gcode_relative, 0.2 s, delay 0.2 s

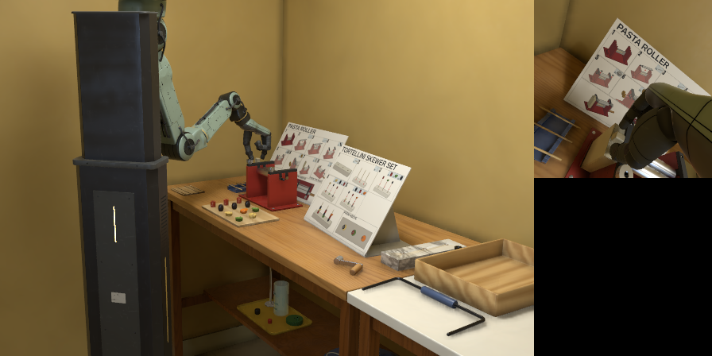R 634 -228 1007, 3 -2 -100, 66 -75 3, 16, tips 19 32 148, 20 81 150, 8 52 90, -13 49 80. Base. Camera -1865 -843 1523, 95 22 -23, 23 -97 1

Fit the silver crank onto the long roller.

G91 G1 X-0.1 Y0.1 Z13.6 A0.0 B0.0 C0.0 S15.8
